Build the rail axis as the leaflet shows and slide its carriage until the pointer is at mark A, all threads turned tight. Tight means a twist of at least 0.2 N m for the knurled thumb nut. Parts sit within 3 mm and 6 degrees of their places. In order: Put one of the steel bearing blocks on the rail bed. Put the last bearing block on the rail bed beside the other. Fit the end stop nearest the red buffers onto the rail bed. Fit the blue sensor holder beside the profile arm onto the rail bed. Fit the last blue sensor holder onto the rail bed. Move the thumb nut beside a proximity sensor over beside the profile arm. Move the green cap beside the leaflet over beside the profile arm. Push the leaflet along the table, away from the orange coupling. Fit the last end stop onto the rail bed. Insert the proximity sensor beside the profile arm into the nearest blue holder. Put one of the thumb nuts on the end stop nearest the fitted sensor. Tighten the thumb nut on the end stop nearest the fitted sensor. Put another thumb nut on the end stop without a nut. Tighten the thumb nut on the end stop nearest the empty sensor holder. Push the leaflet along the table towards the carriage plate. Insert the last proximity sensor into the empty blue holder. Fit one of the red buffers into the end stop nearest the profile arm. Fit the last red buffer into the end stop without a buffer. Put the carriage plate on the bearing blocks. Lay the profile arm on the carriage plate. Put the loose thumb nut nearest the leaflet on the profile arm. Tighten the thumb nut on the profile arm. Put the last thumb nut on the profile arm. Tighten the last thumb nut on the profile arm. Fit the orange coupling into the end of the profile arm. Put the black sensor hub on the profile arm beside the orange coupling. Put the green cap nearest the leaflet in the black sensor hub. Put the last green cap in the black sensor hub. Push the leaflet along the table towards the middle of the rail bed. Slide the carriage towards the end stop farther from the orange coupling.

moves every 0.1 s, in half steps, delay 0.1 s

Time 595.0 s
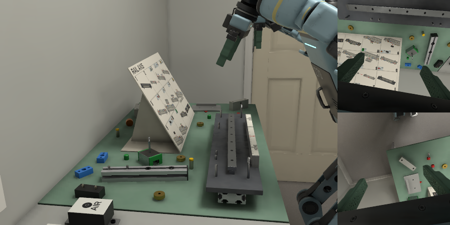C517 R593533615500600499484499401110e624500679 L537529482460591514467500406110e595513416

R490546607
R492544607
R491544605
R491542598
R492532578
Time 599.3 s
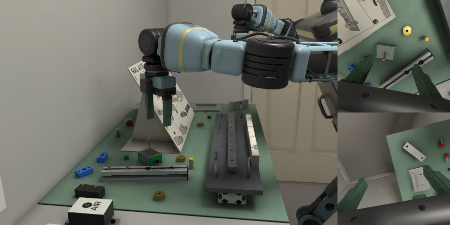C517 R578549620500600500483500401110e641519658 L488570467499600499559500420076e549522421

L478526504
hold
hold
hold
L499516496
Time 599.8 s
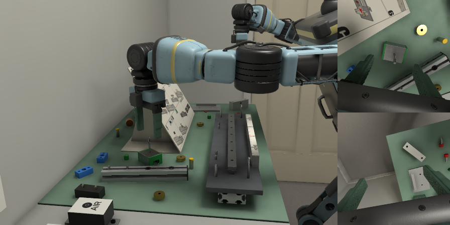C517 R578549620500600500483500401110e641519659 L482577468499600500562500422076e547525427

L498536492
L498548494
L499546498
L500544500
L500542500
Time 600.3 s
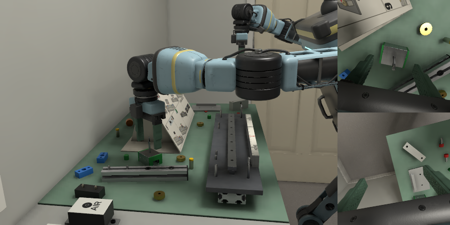C517 R578549620500600500483500401110e641519659 L482585467499600500562500422076e548529426

L498536501
L498528501
L500516500
hold
hold
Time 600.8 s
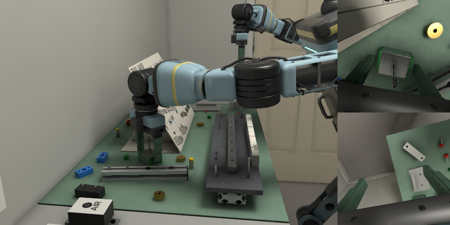C517 R578549620500600500483500401110e641519659 L482594467499600500562500421076e548533427

L500500500500498500460
L500500500500498500460
L500500500500500500460
L500500500500500500460
L500500500500500500490
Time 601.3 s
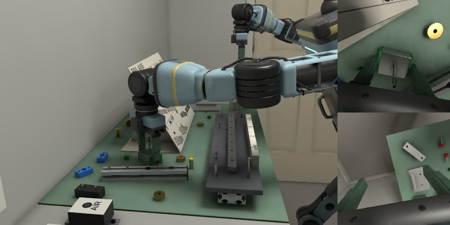C517 R578549620500600500483500401110e641519659 L482594467499600500562500422060e548533427

L500500500500500500490
L500500500500500500490
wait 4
L514482498
L532462495
L551434495501502502500
L568418499501504502500
L581416514500510500500
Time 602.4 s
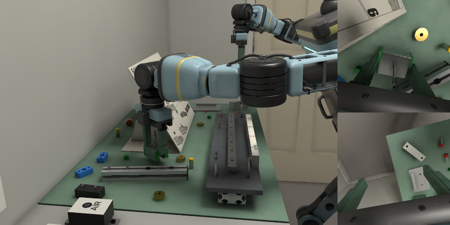C517 R578549620500600500483500401110e641519659 L488587467499600500562501422060e550530420

L587426533499516498500
L586444558499522498500
L583462576500526500500e494480514
L578478588500530500500e485484534
L572486596499532498500e479490548
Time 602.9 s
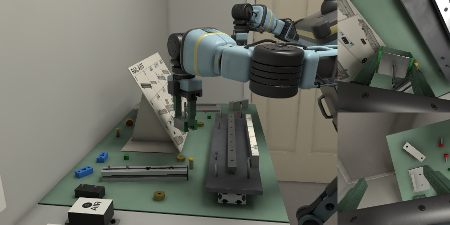C517 R578549620500600500483500401110e641519658 L510571478498600500549501413060e553523414

L571492598499532498500e474492562
L569490599500532500500
L569488599500532500500
L571490598502532499500
L571490598502532499500
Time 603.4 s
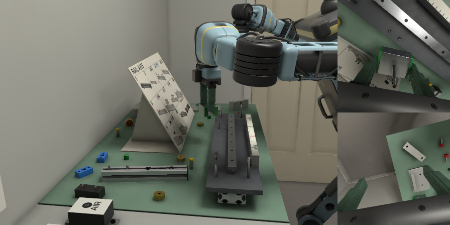C517 R578549620500600500483500401110e641519659 L529568505499600500521500402060e546521430

L570492596500532500500
L568492595500532500500
L564500592500530500500
L552520572502524499500
L537544549502518499500
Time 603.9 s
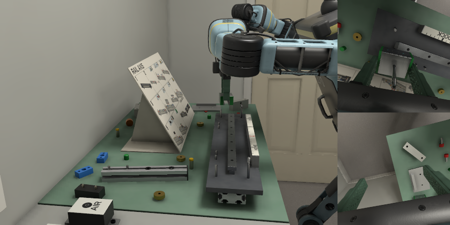C517 R578549620500600500483500401110e641519659 L547567531499600500492500400060e544520454

L518552526
L507546510
L501524502500500500500
L500506500
hold
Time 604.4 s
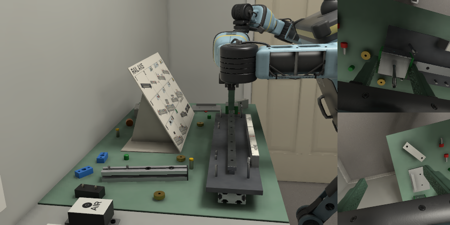C517 R578549620500600500483500401110e641519658 L553578538499600501483501401060e544526461

hold
L499498498
L499502498
L499504496499500498500
L499506496
L498506494
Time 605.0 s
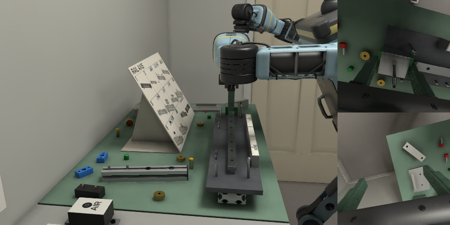C517 R578549620500600500483500401110e641519658 L553579538499600501483501401060e544527461

L498502492
L497498490
L499496490
L499498490
L499498490
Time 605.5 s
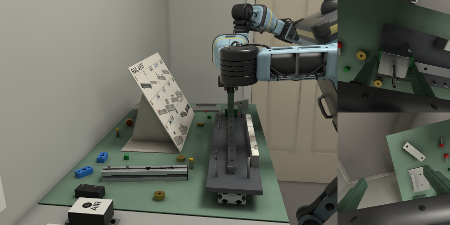C517 R578549620500600500483500401110e641519658 L552580536500600501483501401060e544528459

L499498490
L499496490
L497496490
L497496490e499492490
L499496490e499492490
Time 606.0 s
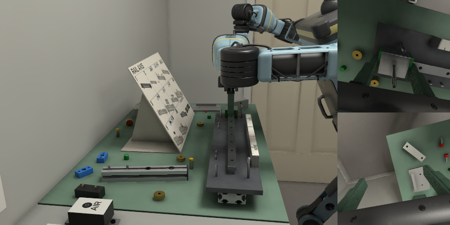C517 R578549620500600500483500401110e641519658 L551580533500600501483501401060e544528456

L499498490e499496490
L499498490e500498492
hold
hold
hold
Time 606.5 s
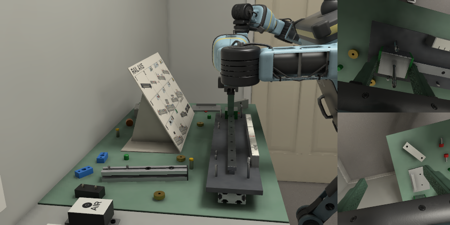C517 R578549620500600500483500401110e641519658 L551581531500600501483501401060e544527454

L496496480
L491496457
L487496435
L486496425
L486496419
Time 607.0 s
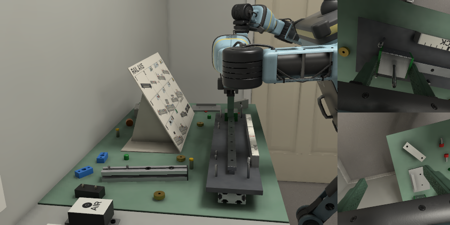C517 R578549620500600500483500401110e641519659 L550580523500600501483501401060e544527445

L485496419
L485496419
L485496419e524492418
L485496419e527492423
L485496421e532494424
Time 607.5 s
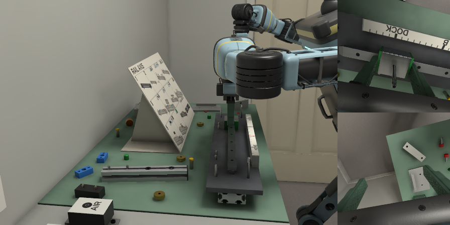C517 R578549620500600500483500401110e641519659 L546580501500600501483501401060e549527423

L485496421e535496429
L485496419e540496430
L485496419e544498431
L486496423e545498435
L487496435e539496449
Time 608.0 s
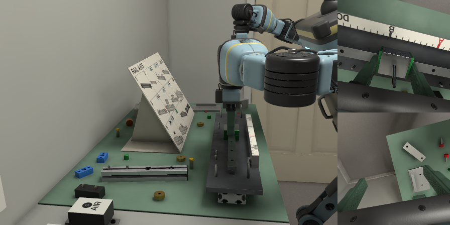C517 R578549620500600500483500401110e641519658 L542580479500600501483501401060e559527403

L490496451
L495496474
hold
hold
hold
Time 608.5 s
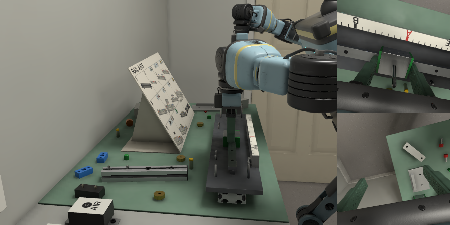C517 R578549620500600500483500401110e641519659 L541580468500600500484500401060e566526395

L499498502501500502510
L499498502501500502505
hold
hold
L510492497
L526472495
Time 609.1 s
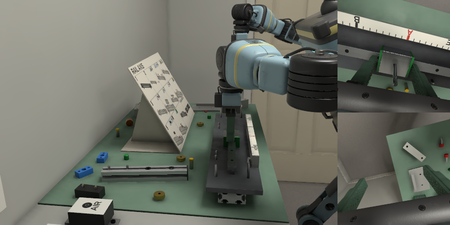C517 R578549620500600500483500401110e641519659 L540580468499600501484501401065e566526395

L534452482
L532438461
L521432436
L503432412
L490432397
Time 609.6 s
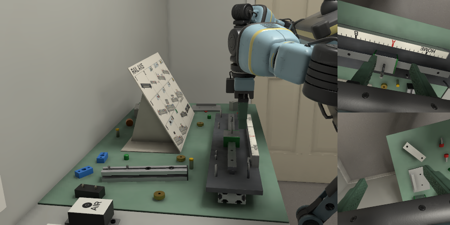C517 R578549621500600500483500401110e641519659 L547567460499600501484501401065e573522387

L487434393
L490442409
L492458431
L494474458
hold
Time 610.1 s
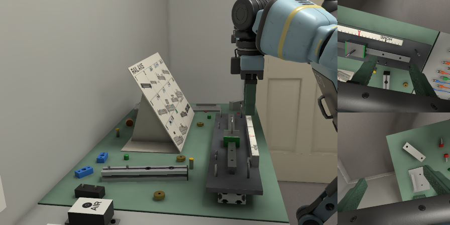C517 R578549620500600500483500401110e641519659 L545551435499600501484501401065e590520377

L499498496
L500500500
hold
B500502500
B500507500
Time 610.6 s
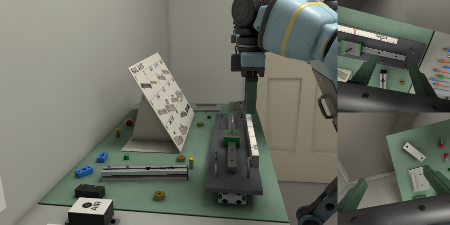C517 R578549620500600500483500401110e641519659 L545550433499600501484501401065e591520376

B500515501
B499523501
B499529501
B500531502
B500531502
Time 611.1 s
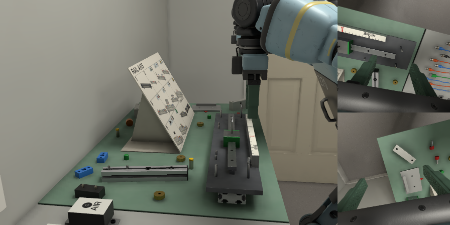C517 R576549609500600500483500401110e639519649 L543550422499600501484501401065e590520367

B499529501
B499524501
B500517501
B500509501
hold
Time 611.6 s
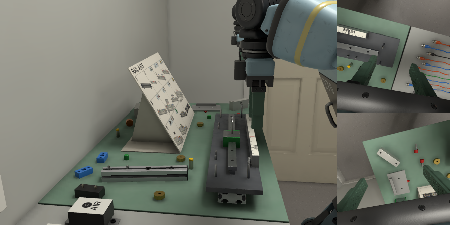C517 R573549596500600500484500401110e636519635 L542550408499600501485501401065e589520353

hold
hold
hold
hold
hold
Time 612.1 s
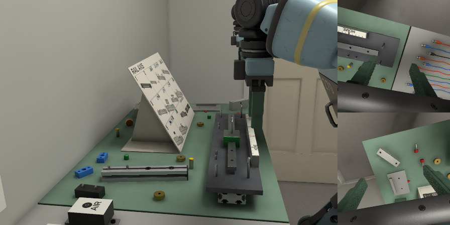C517 R573549596500600500484500401110e636519635 L542550409499600501485501401065e589520352

hold
R487506504500518500466
R471512507500540500500
R455518511500564500500
R442524515500582500500
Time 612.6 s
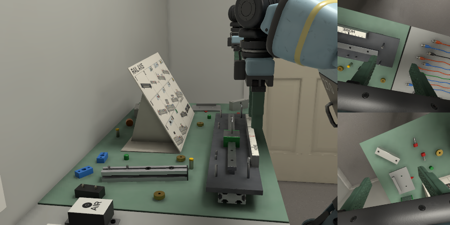C517 R569551597500600500464500407084e634519635 L542550409499600501485501401065e589520352

R434528517500592500500
R432530518502596499500e453498491
R432528518502598499500e450496487
R432526516501598502500e450500486
R432526516501598502500e456502486
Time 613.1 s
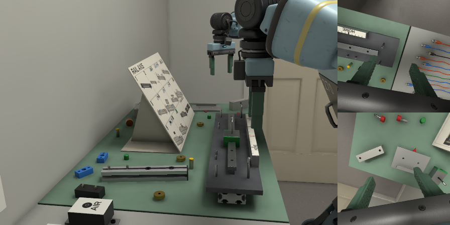C517 R551558602501600500405501468076e622519632 L542550409499600501485501401065e588520352

R432528518501596502500
R430530518501596502500
R430532518501598502500
R430526516501598502500
R432526516501596502500e448502473
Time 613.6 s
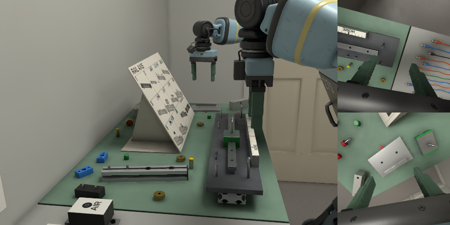C517 R533566606500600499417501556076e608521627 L542550409499600501485501401065e589520352

R432526518501596502500e447500470
R430526518501598502500
R432526516501596502500
R436528517501588502500
R450520513501570502500
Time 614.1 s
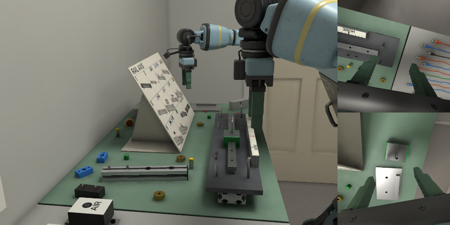C517 R514573611500600499492501600076e593523618 L542550409499600501485501401065e589520352

R465512508502548501500
R483504505502524501500
hold
R500500500
R500500500500500500500
hold
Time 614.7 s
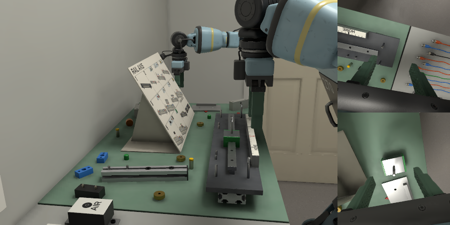C517 R508575612499600500522500597076e586524611 L542550409499600501485501401065e589520352

hold
R502518499
R506536498
R504548499
R500546500
R500546500
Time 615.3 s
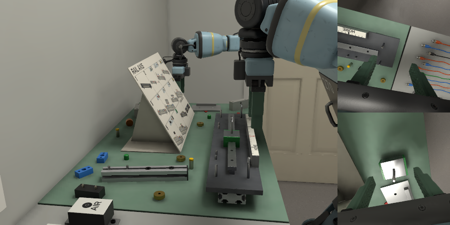C517 R509583612499600500522500598076e587527612 L542550409499600501485501401065e589520352

R499542498
R499536498
R500526500
R501514502
hold
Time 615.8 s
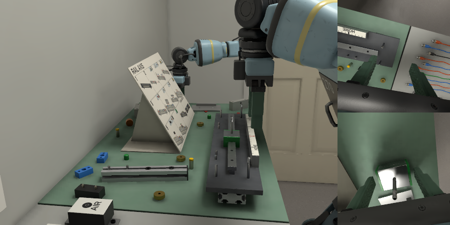C517 R509593612499600500522500598076e586531611 L542550409499600501485501401065e589520352

R500500500
R499500498500500500460
R500500500500500500460
R500500500500500500460
R500500500500500500460
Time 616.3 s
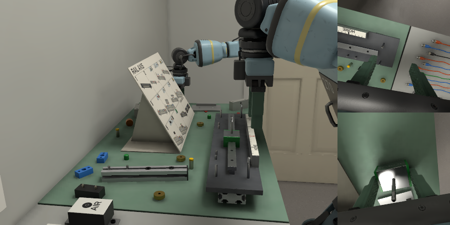C517 R509593612499600500522500598060e586532611 L542550409499600501485501401065e589520352

R500500500500500500490
R500500500498500501490
R500500500498500501490
R500500500500500500500
hold
hold
